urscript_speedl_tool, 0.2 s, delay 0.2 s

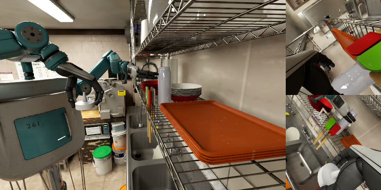R -199 121 427, 0 100 0, 91 0 42, 55, tips 15 10 124, 21 80 125, 4 81 125. L 51 53 640, 98 17 5, -5 0 100, 83, tips 15 3 125, 21 -95 126, 4 -96 125. Camera 1769, -1 23 97, 100 3 0

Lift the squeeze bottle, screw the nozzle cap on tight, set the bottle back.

speedl(in_tool([0.000, 0.000, 0.000, 0.00, 0.00, 0.00]), a=5) # right
rq_move(149) # right
set_thumb([0.000, 0.000, 0.000]) # right
set_index([0.000, 0.000, 0.000]) # right
set_middle([0.000, 0.000, 0.000]) # right
speedl(in_tool([0.000, 0.002, 0.146, 0.00, 0.00, 0.00]), a=5) # left
rq_move(52) # left
set_thumb([0.000, -0.019, 0.000]) # left
set_index([0.000, 0.021, 0.000]) # left
set_middle([0.000, 0.026, 0.000]) # left
